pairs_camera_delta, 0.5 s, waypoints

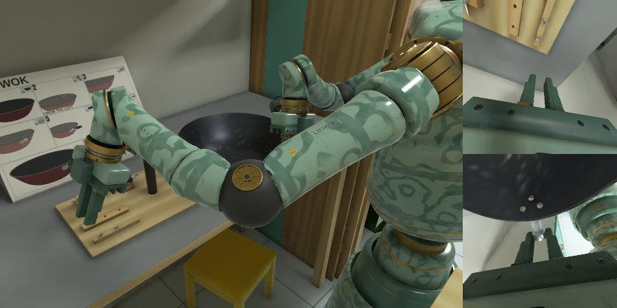R 143 22 835, -5 98 18, 77 -7 64, 22. L -272 114 649, -34 91 25, 76 42 -50, 17. Base. Camera 537, 1 -87 -50

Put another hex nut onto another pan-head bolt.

R: position x=+0 y=+0 z=+0 rotation rx=+0.1 ry=-0.1 rz=+0.1 grip=-22 | L: position x=+17 y=+16 z=+81 rotation rx=+12.2 ry=+17.4 rz=-13.0 | base forward=+0 left=+0 turn_left=-0.1
